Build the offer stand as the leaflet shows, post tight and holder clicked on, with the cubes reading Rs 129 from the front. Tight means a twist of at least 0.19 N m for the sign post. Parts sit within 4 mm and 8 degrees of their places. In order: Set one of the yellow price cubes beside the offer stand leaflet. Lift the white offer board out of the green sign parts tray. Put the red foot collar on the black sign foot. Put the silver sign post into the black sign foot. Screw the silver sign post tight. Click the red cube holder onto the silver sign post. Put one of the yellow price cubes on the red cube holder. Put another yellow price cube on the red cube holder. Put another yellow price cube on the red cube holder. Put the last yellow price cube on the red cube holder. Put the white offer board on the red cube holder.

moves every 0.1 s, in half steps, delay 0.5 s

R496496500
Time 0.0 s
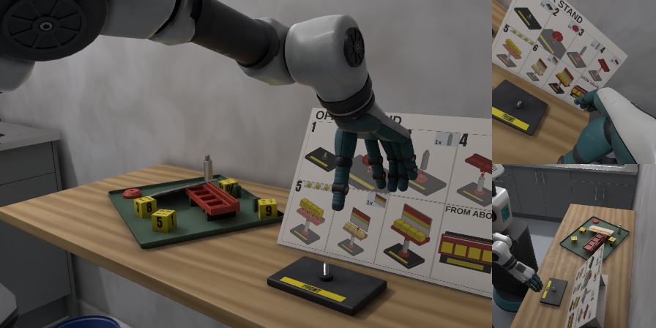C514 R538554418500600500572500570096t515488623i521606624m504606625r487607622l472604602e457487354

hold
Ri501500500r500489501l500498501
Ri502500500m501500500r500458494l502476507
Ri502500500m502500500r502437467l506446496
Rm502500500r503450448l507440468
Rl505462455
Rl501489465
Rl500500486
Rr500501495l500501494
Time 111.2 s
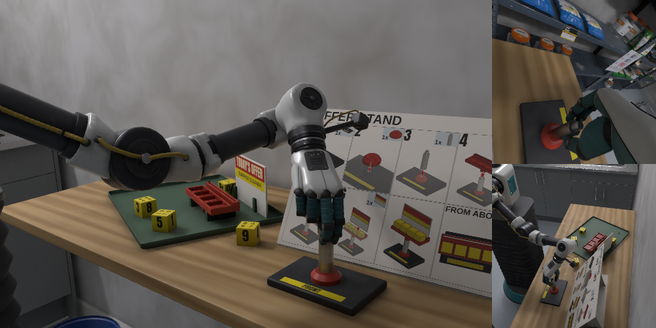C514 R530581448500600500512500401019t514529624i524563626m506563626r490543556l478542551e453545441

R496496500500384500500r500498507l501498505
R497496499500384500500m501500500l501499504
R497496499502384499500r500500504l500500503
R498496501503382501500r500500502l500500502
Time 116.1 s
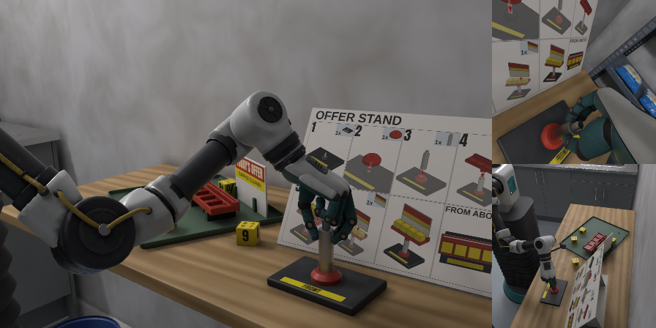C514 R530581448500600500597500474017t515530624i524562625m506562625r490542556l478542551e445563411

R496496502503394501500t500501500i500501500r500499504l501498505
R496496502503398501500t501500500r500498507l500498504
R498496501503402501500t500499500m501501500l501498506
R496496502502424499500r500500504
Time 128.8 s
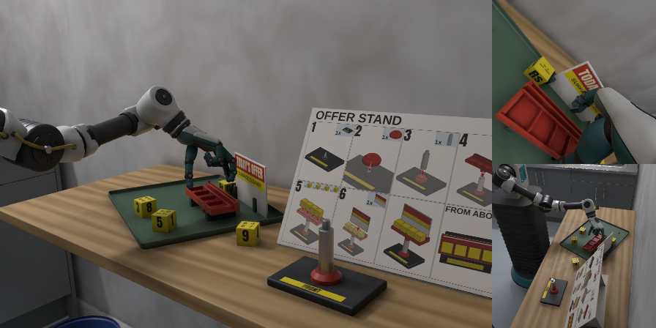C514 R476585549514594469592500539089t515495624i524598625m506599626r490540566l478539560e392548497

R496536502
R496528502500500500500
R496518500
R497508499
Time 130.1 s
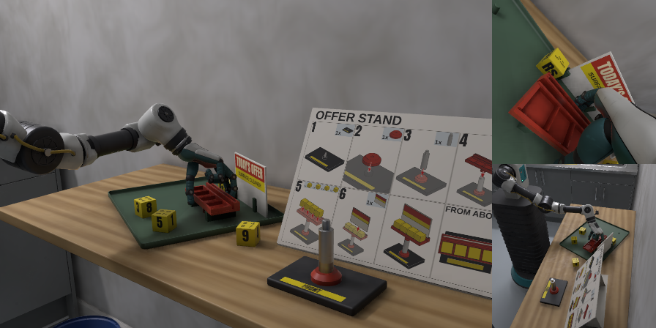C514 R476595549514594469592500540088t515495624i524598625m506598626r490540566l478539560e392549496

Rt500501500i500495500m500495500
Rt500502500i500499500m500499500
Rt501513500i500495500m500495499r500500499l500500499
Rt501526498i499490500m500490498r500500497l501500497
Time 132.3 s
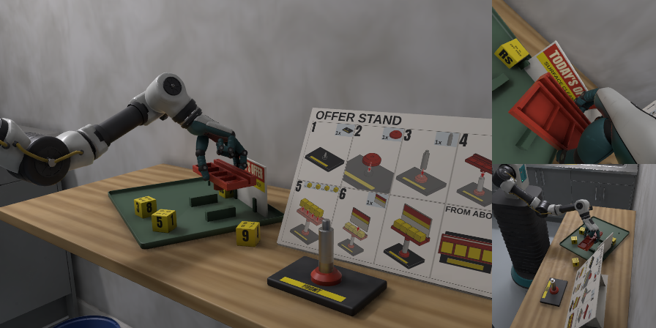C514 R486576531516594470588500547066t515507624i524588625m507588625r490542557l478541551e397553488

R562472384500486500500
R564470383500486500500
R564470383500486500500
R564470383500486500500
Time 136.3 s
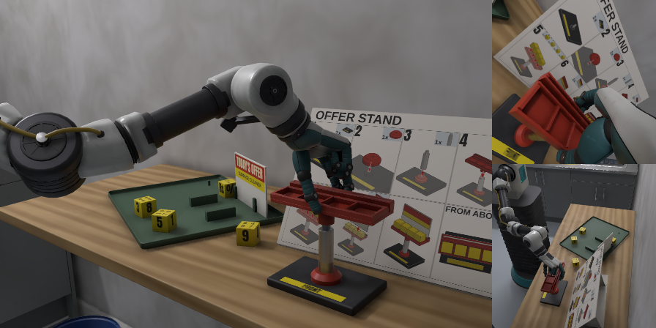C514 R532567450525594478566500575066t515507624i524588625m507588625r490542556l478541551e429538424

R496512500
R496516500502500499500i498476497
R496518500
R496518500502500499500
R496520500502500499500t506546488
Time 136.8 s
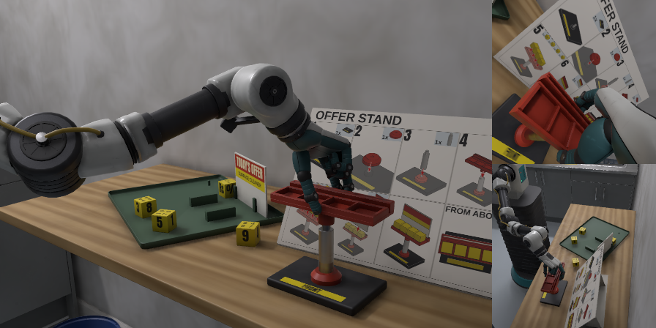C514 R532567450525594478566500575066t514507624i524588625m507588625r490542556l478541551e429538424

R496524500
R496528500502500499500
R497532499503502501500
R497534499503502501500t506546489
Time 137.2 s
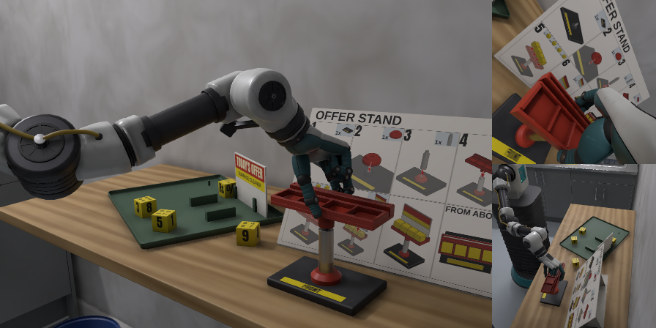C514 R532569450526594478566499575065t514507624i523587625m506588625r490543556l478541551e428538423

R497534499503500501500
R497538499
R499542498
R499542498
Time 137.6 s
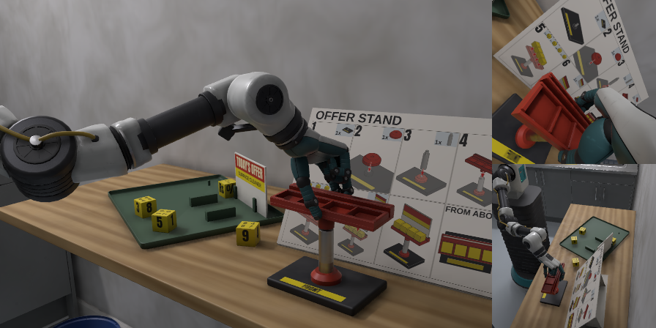C514 R531569450528594479566497575065t512507624i523587625m506588625r490543556l478541551e428539422

hold
R504500503500500500500
hold
hold
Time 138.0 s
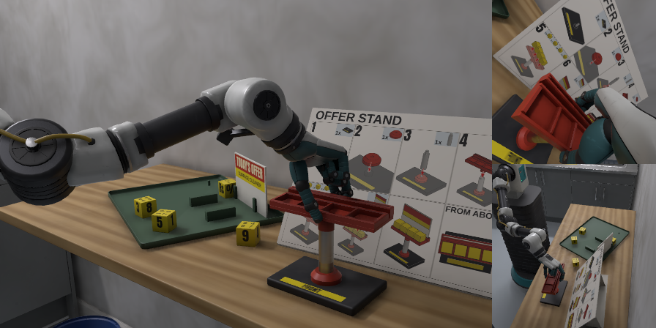C514 R531571450529594480566495575065t510507624i523587625m506588625r490543556l478541551e427540421

hold
hold
Rt504547489i498478498m499479496
Rt503541492i499482499m499482497
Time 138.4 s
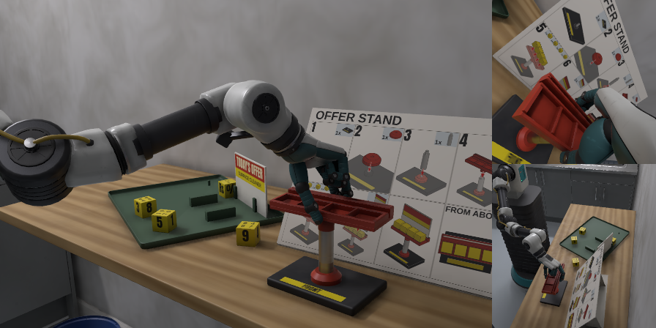C514 R531571450530593481566494575065t510507624i523587625m506588625r490543556l478541551e427540421

R501502502500502500500t503536494i499485499m499485497
R501500502500504500500t503532496i499486500m500486499
R501496502499504498500t502529497i499488500m500488499
R499494503499504498500t502527497i499489500m500489499
R499492503499504498500t502526498i499490500
R499492503499504498500t502525498i499491500m499490499
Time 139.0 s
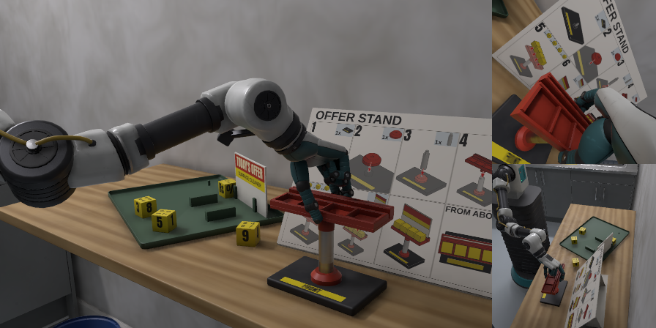C514 R532571450530593480566495575066t512506624i524586625m506587625r490543556l478541551e427540421

Rm499491499
Rt501524498i499492500
hold
hold
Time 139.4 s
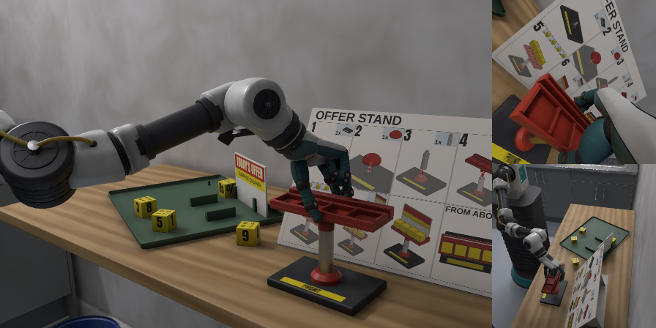C514 R532570450529593479568495573066t512505624i524586625m507587625r490543556l478541551e427540421

R496496502500500500500
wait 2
R498494501
R496496502
hold
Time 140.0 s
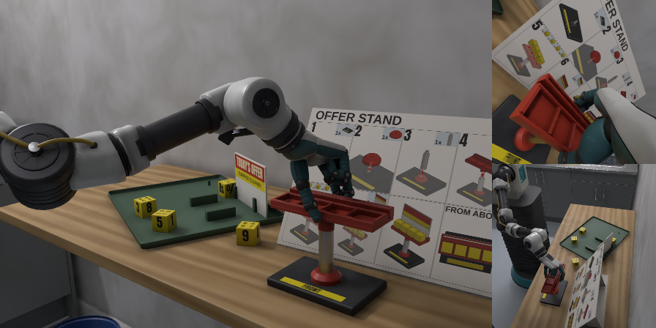C514 R532570450529593478569495572067t511505624i524586626m507587625r490543556l478541551e427541421

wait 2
R498494501t501516500i499494500m500494499
R500492500t500505500i500498500m500498500
R501492502499500498500t500499500i500501500m500501500
Rt500497500i500504500m500504500
Rt500496500i500506500m500506500
Rt501488500i500514500m500513500r500498504l501498503
Rt503488499r500499504l500498505
Rt503494500m499507500r500497504l500499504
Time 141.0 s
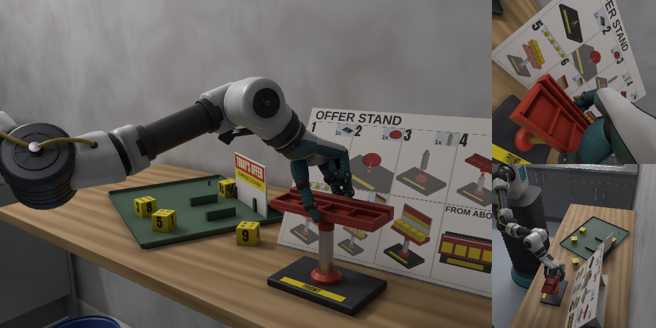C514 R532570450529593479569495572068t511504624i524587626m507588625r490543556l478541551e427541421

Rr500499505l500500502
Rt501502501r500499505l500500502
Rr500501503
R495492498r500500502l500500502
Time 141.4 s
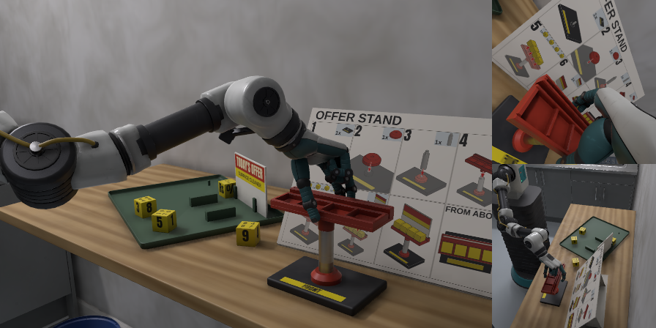C514 R532570451530593478569495572090t512494624i524599626m507598626r490542558l479540553e427541422

R495482498
R494466496500506500500l501500502
R489450492499514498500
R483440484498526496500
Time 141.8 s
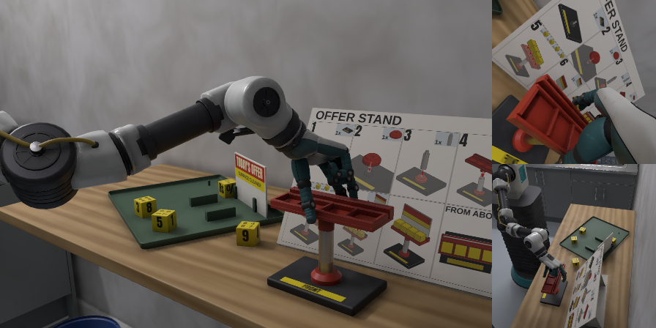C514 R532570450530593478569495572096t514491624i524602626m506602626r490540564l478539557e427541422

R474434473497540495500
R468434465499552494500
R465436459497562495500
R464440457497566493500
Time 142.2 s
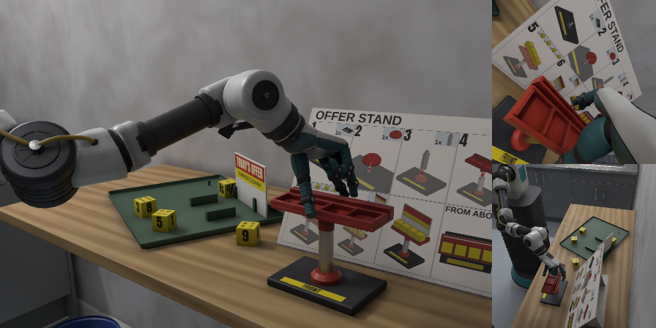C514 R532566450529593478570495571095t515492624i524602626m506602626r490540566l479539559e427540421

R464440457497568493500
R463440455497568493500
R463440455497568493500
R464444457495564494500
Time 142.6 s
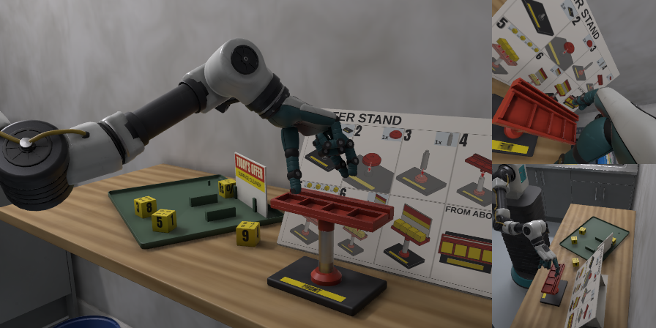C514 R527555444525592469587493549095t515492624i524602626m506602626r490540566l479539559e426539416

R467450463496558495500
R475460470496546497500
R482472482497530499500
R489484490497516499500
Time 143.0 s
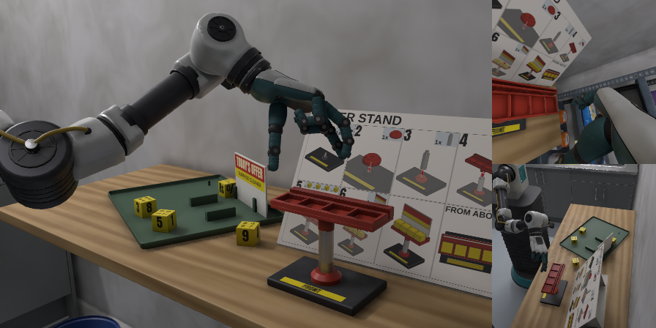C514 R521544435514590459599488508095t515492624i524602626m506602626r490540566l479539559e427540419

hold
hold
hold
hold
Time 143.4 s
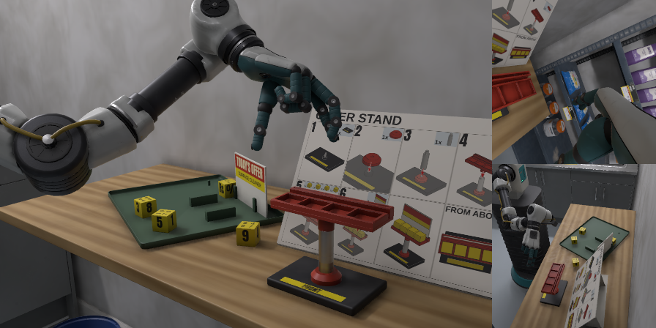C514 R515535428502589455595485473095t515492624i524602626m506602626r490540566l479539559e429538428

hold
hold
R497496499
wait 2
R497496499 B500500503
R497496499500502500500 B500500510
B500500522
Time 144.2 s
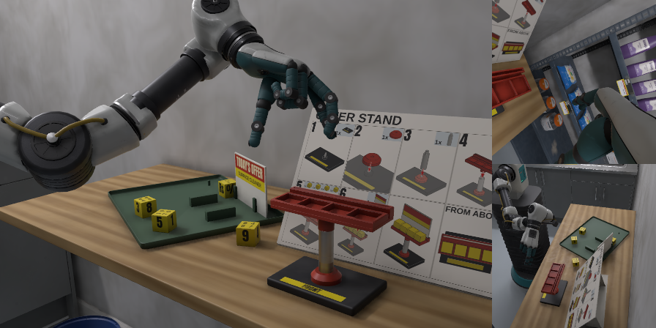C514 R514535428500589454594484470095t515492624i524602626m506602626r490540566l479539559e430538430

B500500534
B500500546
B501499555
B501499564
R498496501 B500499572
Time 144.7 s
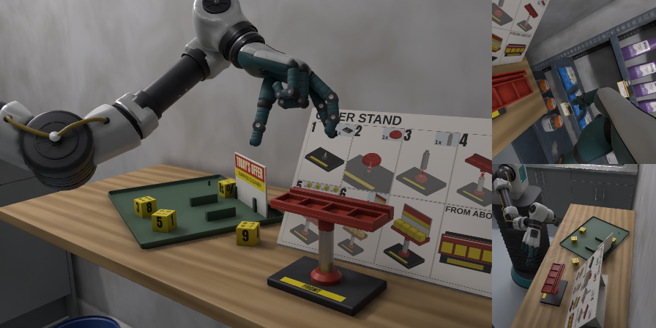C514 R515535431500589454594484471095t515492624i524602626m506602626r490540566l479539559e430538431

B500500578
B500500582
B501500583
B501499584
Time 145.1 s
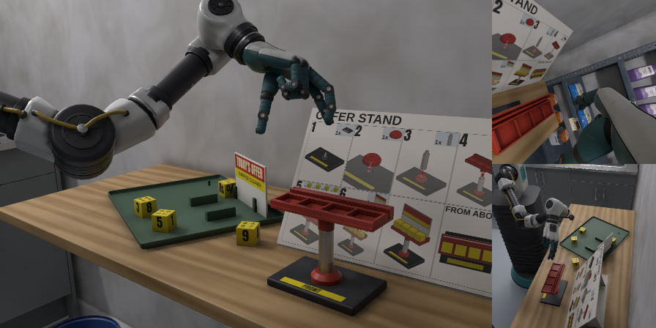C514 R518534458507589454597484483095t515492624i524602626m506602626r490540566l479539559e434538445

B501499581
B500500576
B500500572
B500500565
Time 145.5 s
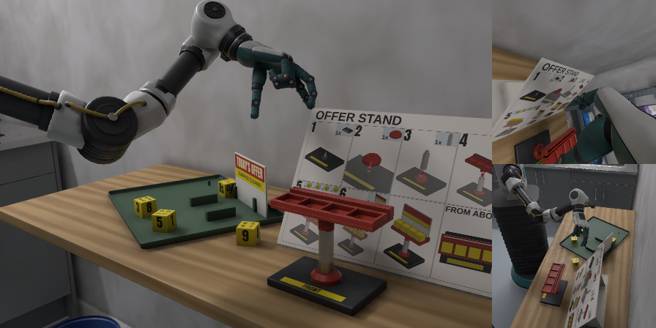C514 R516535502516589457599484505095t515492624i524602626m506602626r490540566l479539559e436538470

B500499557
B500500546
B500500535
B501500523
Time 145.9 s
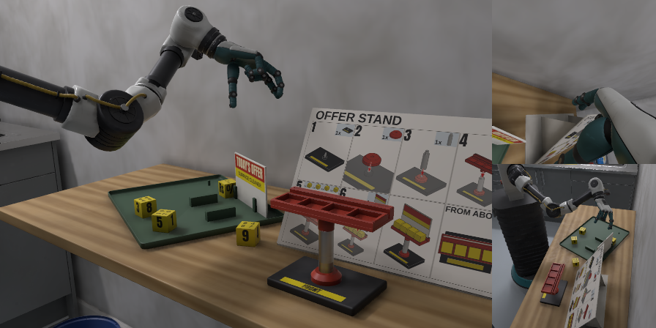C514 R503535546526589462595485528095t515492624i524602626m506602626r490540566l479539559e432538497

B500499512
hold
hold
hold
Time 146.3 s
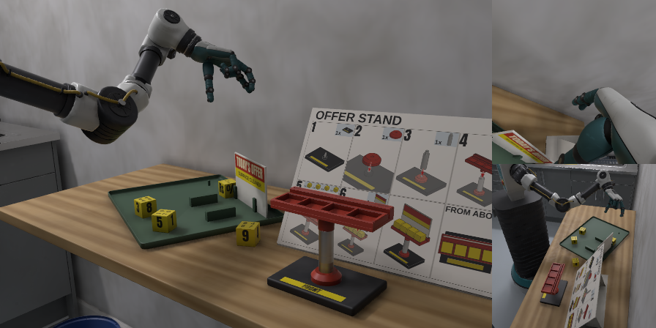C514 R489535572531589466590484542095t515492624i524602626m506602626r490540566l479539559e426538515

hold
hold
hold
hold
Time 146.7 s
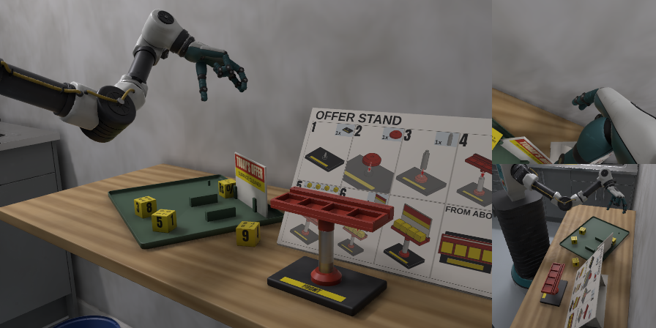C514 R485535578532589467588484545095t515492624i524602626m506602626r490540566l479539559e424538520

R498508496t500503500i499498500m500497500
R498524496t500512500i499489500m500489500
R496554497m500489500
R497580499t500510500i500491500m500489500
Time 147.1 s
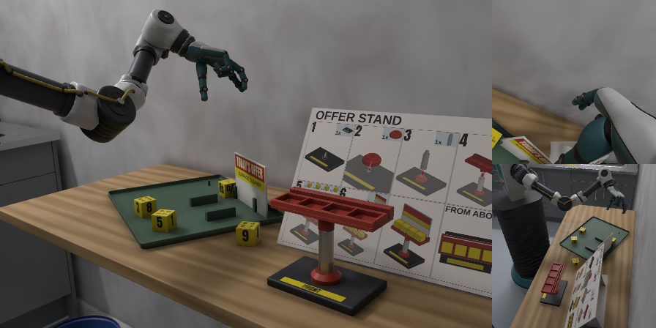C514 R485534578532589467588484545095t515492624i524602626m506602626r490540566l479539559e424538520

R497608499t500511500i501490500m500488500
R497624499t500511500i500490500m500489500
R497634499t500504500i500491500m500495500
R498634501t500503500m500497500
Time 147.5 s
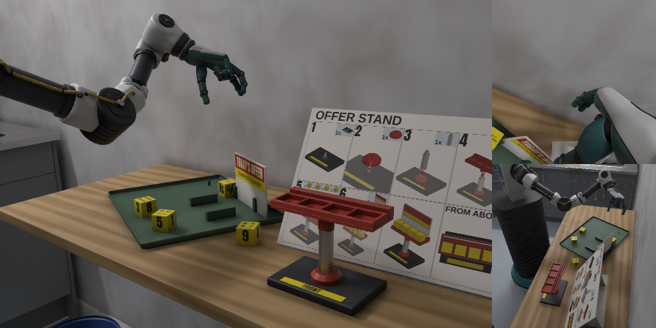C514 R485538577532589467588484545080t515500625i523594626m506595626r490540566l479539559e424539519

R498620501t500501500i500500499
R496604500t501508499i500498499m500494499r500500499l500500499
R496572500t500501500m500498500r499500500l500500501
R496544497i500499500m500501500
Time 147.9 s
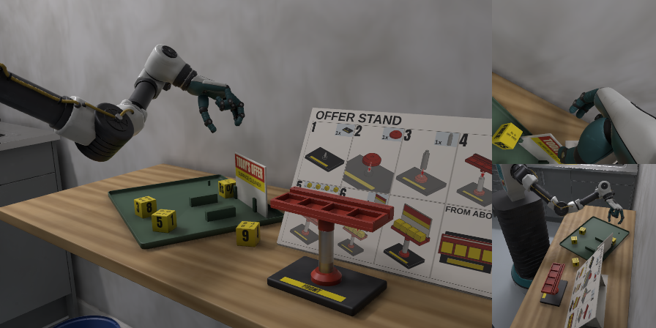C514 R485559578532589467588484545054t515512625i524582626m506581626r490540566l479539559e423546512

R496518497t500498500i500501500r500500501l500500501
hold
R499496498
hold
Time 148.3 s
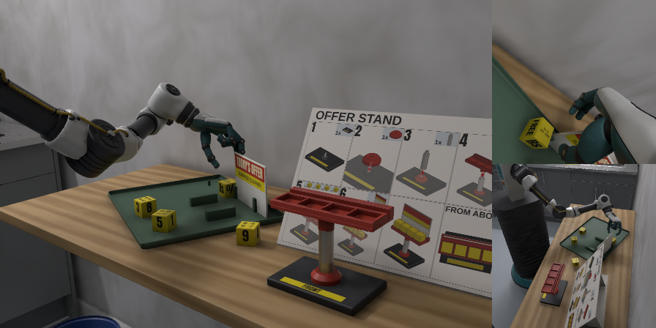C514 R485582578532589467588485544046t515517624i523578625m506577625r490540565l479539559e419554509

hold
R497502499
R499510498
R499524498500498500500
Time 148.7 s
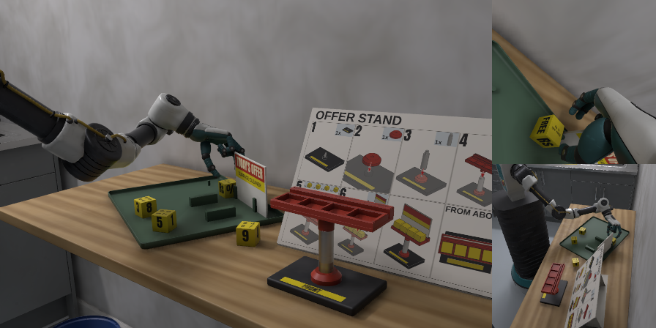C514 R485586578532589467588484545049t515515624i524579625m506579626r490540566l479539560e417556508

R498534496
R498538496
R498534496
R499524498
R497514499
hold
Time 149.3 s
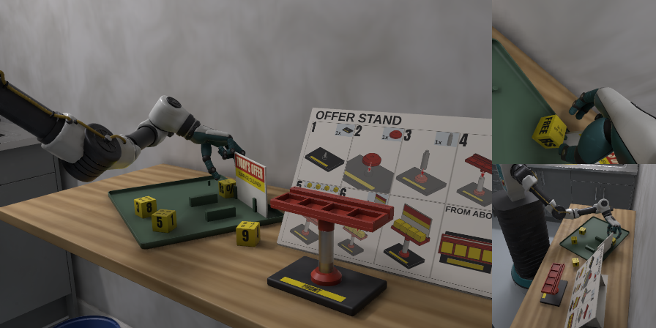C514 R486589578532589467588484545049t515515624i524579625m506579626r490540566l479539560e416556509

hold
hold
Rt500505500i500495500m500495500
hold
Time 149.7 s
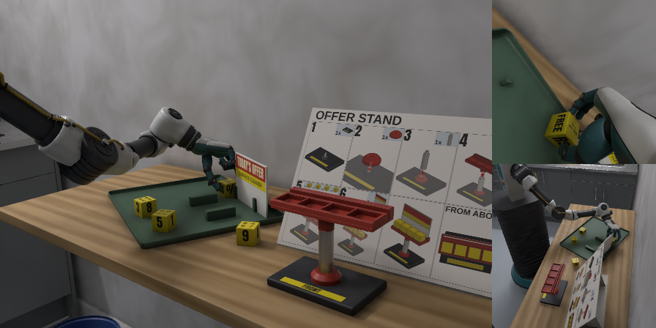C514 R486596578533589467588484545049t515515624i524579625m506579626r490540566l479539560e414558509

Rt500505500m500495500
Rt500504500i500496500m500495500
Rt500504500i500496500m500495500
Rt500499500i500496500m500500499
Rt500503500i500500501m500498499
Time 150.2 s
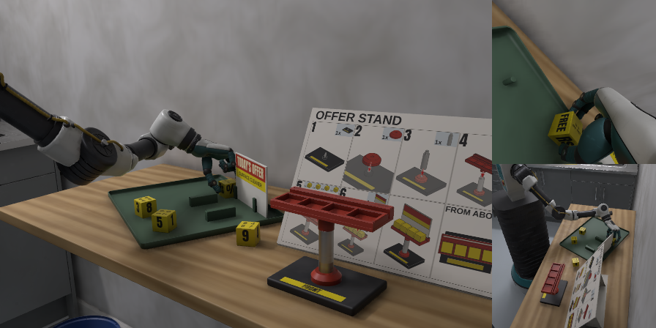C514 R486597578533589467588484545047t515516624i524578625m506578626r490540566l479539560e414558509

Rt500509499i500498500m500495499r500500498l500500498
Rt501515497i499496499m500493498r500500497
Rt501515497i499494498m500492498r500500497l501500497
Rt501516497i499493499m500491498r500500497
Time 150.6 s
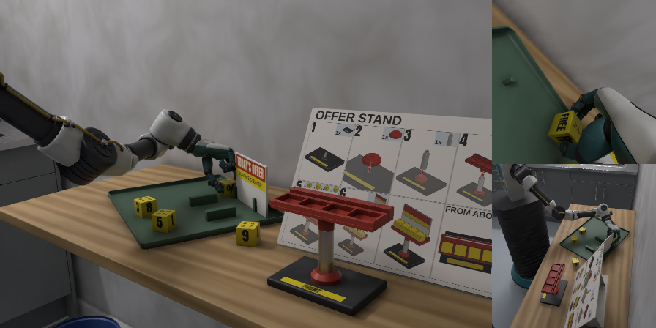C514 R486597578533589467588484545038t515520624i524572625m506573626r490540566l479539560e414558509

R499492498t501515497r500500497l501501498
R499482498i500493499r500500497l500500498
R499462498r500500497l500500498
R499436498
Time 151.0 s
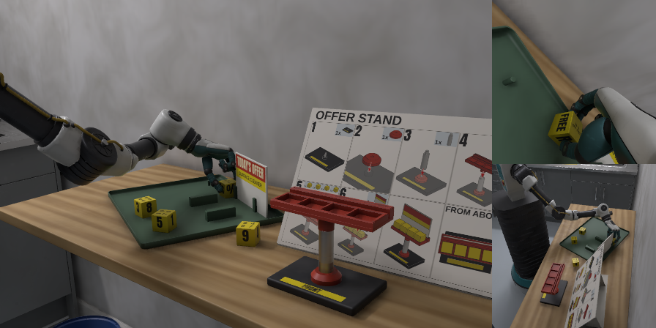C514 R486597578533589467588484545036t515521625i524572626m506573626r490540565l478539558e414558509

R500408500r500501497l500501498
R499386503
R499372503
R497366499r499501499l500501498
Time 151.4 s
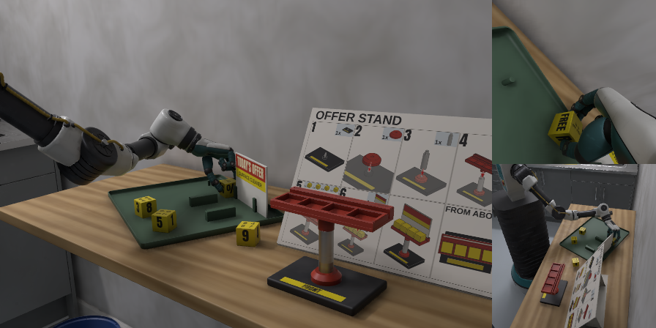C514 R486596578533589467588484545036t516521624i523572626m506572626r490540561l479540555e414558509

R497376495
R496388495
R496414495r500501499
R496440495
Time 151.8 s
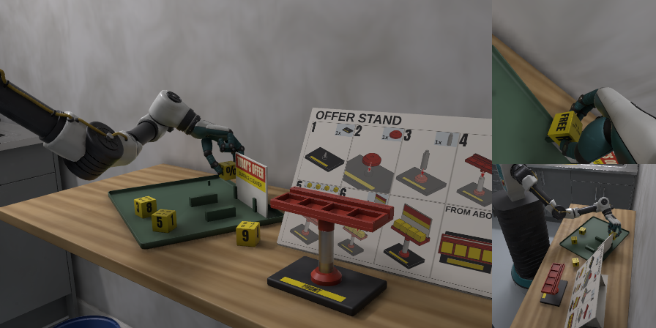C514 R486582579533589468588484545036t516521624i524571626m506572626r490541558l479541553e418554509

R497466495
R498484496
hold
hold
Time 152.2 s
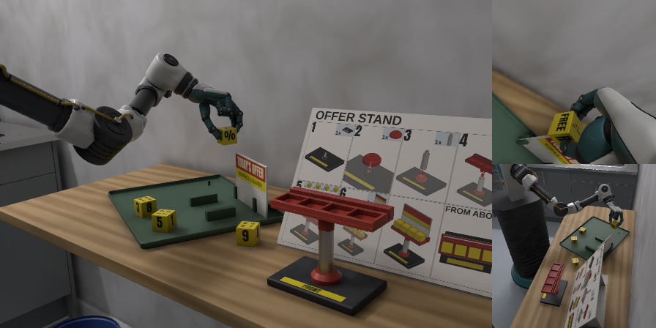C514 R486558578533589468588484545036t516521624i524571626m506572626r490541557l478542551e423547512

R496496497
hold
B500500499
B497502492
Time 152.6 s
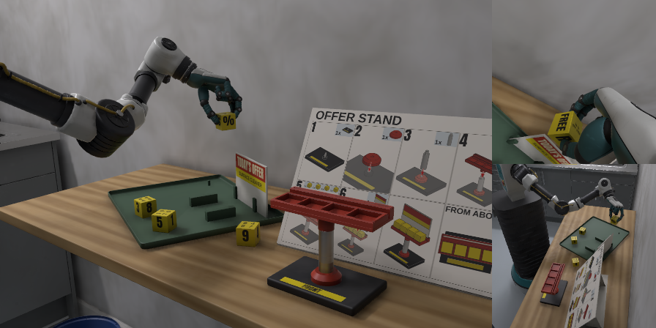C514 R486551578533589467588484545036t516521624i524571626m506572626r490542556l478542551e424544513

B492505480
B486509464
B481513450
B476516438
B473519430
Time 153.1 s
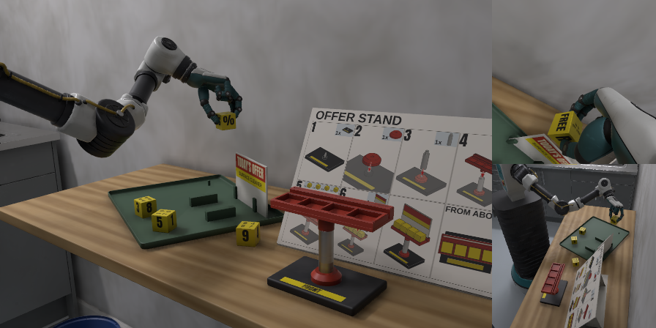C514 R486551578533589467588484545036t516521624i524571626m506572626r490542556l478542551e424544513

B471520425
B471521423
B472520425
B474519430
